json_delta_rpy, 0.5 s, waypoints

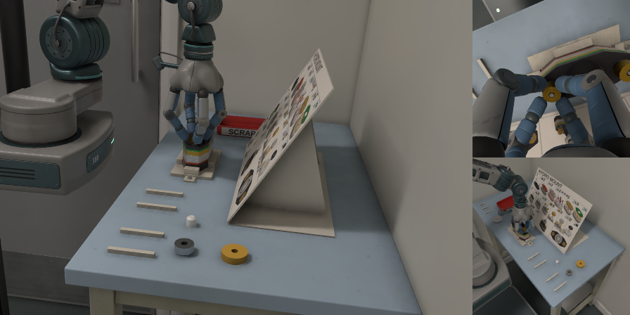R 360 80 94, 0 0 -100, 92 38 0, 25, tips 0 -22 157, 21 0 157, 0 23 158, -22 0 158. Base. Camera 476 -888 430, -2 93 -37, 100 5 7

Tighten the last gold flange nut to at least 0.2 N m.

{"arm": {"position": {"x": 0.6, "y": 0.4, "z": -0.1}, "rotation": {"roll": 0.0, "pitch": 0.0, "yaw": -0.4}, "grip": 0.21, "thumb": {"thumb_x": 0.0, "thumb_y": -4.8, "thumb_z": 0.2}, "index": {"index_x": 10.3, "index_y": 0.0, "index_z": 0.8}, "middle": {"middle_x": 0.0, "middle_y": 3.8, "middle_z": 0.1}, "ring": {"ring_x": -3.9, "ring_y": 0.0, "ring_z": 0.0}}, "base": {"forward": 0.1, "left": 0.0, "turn_left": 0.0}}
